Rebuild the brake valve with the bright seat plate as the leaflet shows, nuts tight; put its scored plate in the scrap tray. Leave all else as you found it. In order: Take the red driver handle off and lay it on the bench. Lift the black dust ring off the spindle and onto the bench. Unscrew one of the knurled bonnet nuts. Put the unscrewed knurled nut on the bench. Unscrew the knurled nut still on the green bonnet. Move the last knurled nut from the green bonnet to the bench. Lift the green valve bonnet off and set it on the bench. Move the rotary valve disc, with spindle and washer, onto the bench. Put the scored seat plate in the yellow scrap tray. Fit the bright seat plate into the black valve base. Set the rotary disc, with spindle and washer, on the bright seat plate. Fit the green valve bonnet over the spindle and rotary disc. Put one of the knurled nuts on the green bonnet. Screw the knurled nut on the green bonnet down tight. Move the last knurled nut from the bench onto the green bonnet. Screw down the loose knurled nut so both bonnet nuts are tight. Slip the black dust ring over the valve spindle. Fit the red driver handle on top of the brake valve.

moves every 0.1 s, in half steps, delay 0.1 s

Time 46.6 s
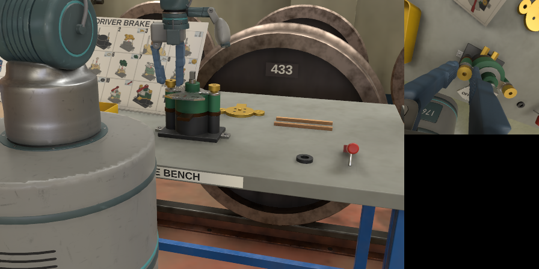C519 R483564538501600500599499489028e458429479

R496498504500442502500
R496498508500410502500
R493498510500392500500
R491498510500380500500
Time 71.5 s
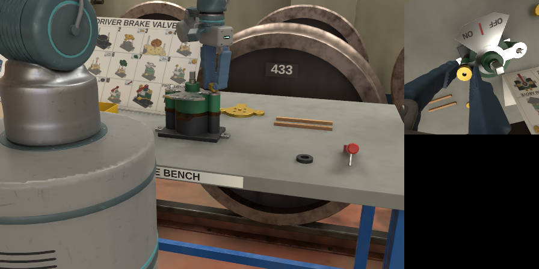C519 R505565533499600500434499575028e469432478

R496498487499374499500
R499496487499374498500
R502496487499374498500
R505498488500374498500
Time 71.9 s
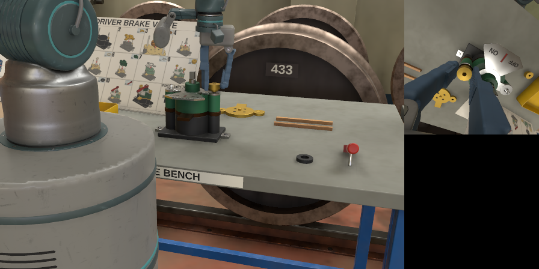C519 R504565530499600500400499497028e468431476

R508498489500374498500
R510498491501374498500
R512498493499374497500
R513498496500376497500
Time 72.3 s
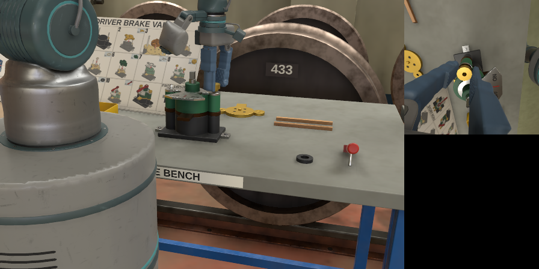C519 R505565527499600500439499421028e469430475

R513498499501376497500
R513498502501374497500
R512498503502378498500
R510498505502396498500
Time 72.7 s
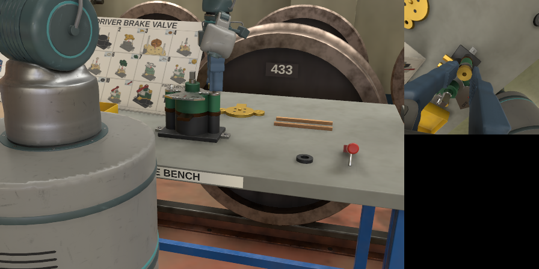C519 R508565527499600499521499402028e470431475

R507498504503422499510
R503498504503456499506
hold
hold
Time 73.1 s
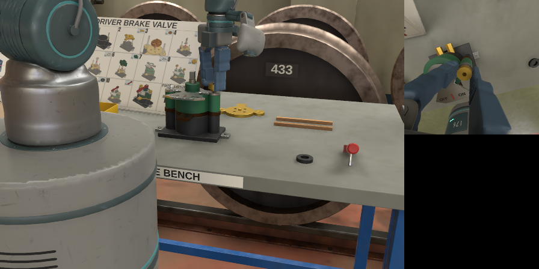C519 R510565528500600499564499423033e471431475

R497496497501504498500
R497496495501526498500
R493494489501556498500
R487494488502590501500
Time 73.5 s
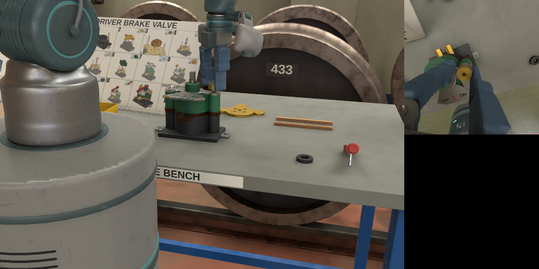C519 R510565527500600500555499416034e470431475

R483496490502612501500
R480498495500622500500
R480498501500624500500
R480496506500624500500
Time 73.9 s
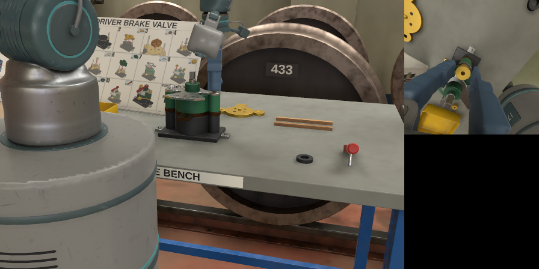C519 R507564526500600500491500400034e469430474

R482498508501624502500
R485498511501624502500
R489498515501626501500
R493496517502626501500
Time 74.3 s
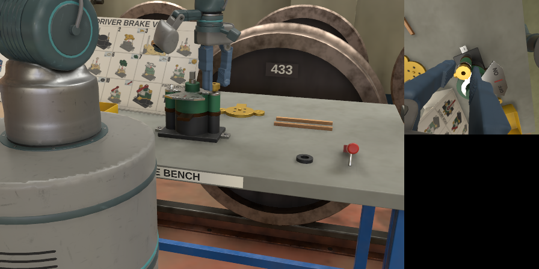C519 R504564528500600499412500452034e468430475

R495496517502624501500
R497498516500624500500
R503498516500624500500
R508498514500624500500
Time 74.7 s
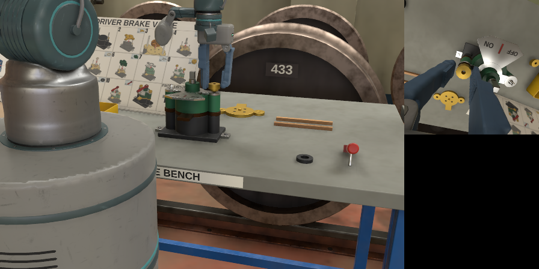C519 R503564531500600500404500527034e468431477

R511498512502624499500
R513496510503624500500
R515498504503624500500
R518498499500624500500
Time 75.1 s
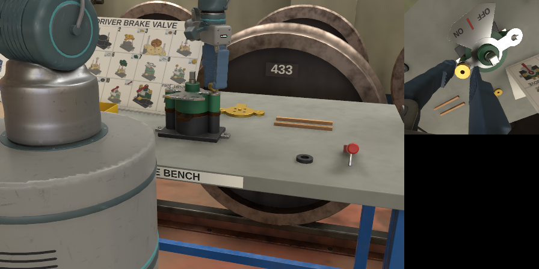C519 R506564535499600500469500595034e469432478

R517498497500624500500
R516496494500624498500
R514496488500624498500
R513496485500624500500
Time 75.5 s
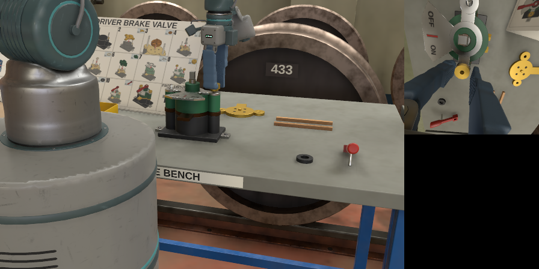C519 R510564534500600500553500585034e471433479

R509498483502624499500
R504498480501624498500
R498498481500622500500
R496498484500604500500
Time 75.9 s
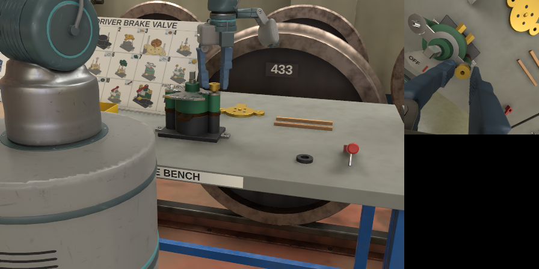C519 R512564531500600501599500513034e472432477

R492500490498578500482
R491500493498542500500
R495498497500516500500
hold
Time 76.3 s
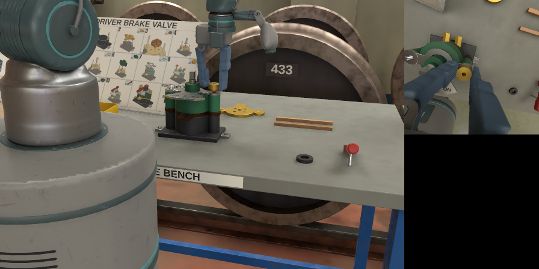C519 R511565529500600500594500467029e471432476

hold
hold
R498498501500472500500
R499498504500442500500
R498498509500410500500
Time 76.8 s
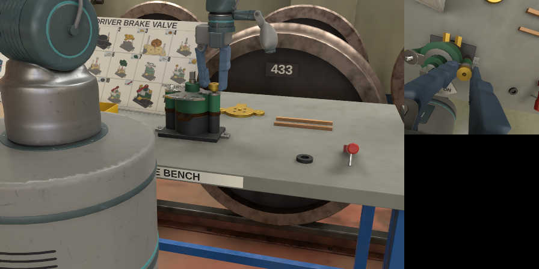C519 R511565530500600500596500472029e471432476

R498498511500390500500
R494498510500378500500
R492498510500376500500
R490498508500374500500
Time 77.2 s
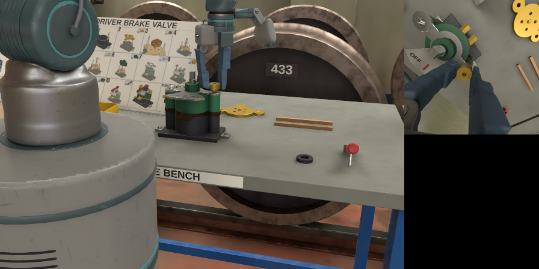C519 R510565532500600500591500542029e471433477

R488498506500374500500
R487498503500374500500
R487498500500376500500
R489498497500376500500
